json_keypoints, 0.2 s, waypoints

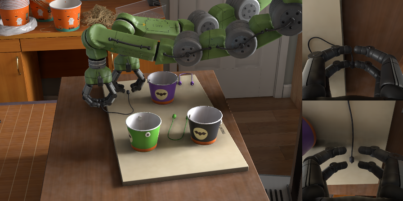R 621 98 42, -1 5 -100, 96 28 0, 22, tips 18 -19 131, 18 19 130, -18 19 130, -18 -19 130. L 699 228 50, -1 5 -100, 96 28 1, 3, tips 19 9 130, 18 -9 131, -18 -12 132, -18 12 132. Base. Camera 327 1742 924, 11 -87 -49, -99 -12 -1
{"right": {"points": [623.1, 92.2, 162.1, 601.3, 92.5, 42.3, 641.3, 104.1, 42.3], "thumb": [18.4, -18.8, 130.8], "index": [18.4, 18.8, 130.5], "middle": [-18.4, 18.8, 130.5], "ring": [-18.4, -19.2, 130.5]}, "left": {"points": [699.9, 222.5, 169.6, 710.0, 231.7, 49.8, 688.0, 225.2, 49.6], "thumb": [18.8, 9.5, 130.2], "index": [18.4, -9.5, 130.5], "middle": [-18.4, -11.9, 132.0], "ring": [-18.4, 12.0, 131.8]}, "base": [0.0, 0.0, 0.000]}

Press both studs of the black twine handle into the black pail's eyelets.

{"right": {"points": [623.2, 91.9, 159.0, 601.6, 92.3, 39.2, 641.4, 103.8, 39.2], "thumb": [18.4, -19.2, 131.1], "index": [18.4, 19.3, 130.7], "middle": [-18.4, 19.3, 130.7], "ring": [-18.4, -19.3, 130.5]}, "left": {"points": [700.3, 222.8, 169.7, 709.1, 231.4, 49.8, 687.2, 225.2, 49.9], "thumb": [18.8, 9.4, 130.2], "index": [18.4, -9.4, 130.6], "middle": [-18.4, -4.1, 127.3], "ring": [-18.4, 4.1, 128.1]}, "base": [-0.3, 0.4, 0.000]}
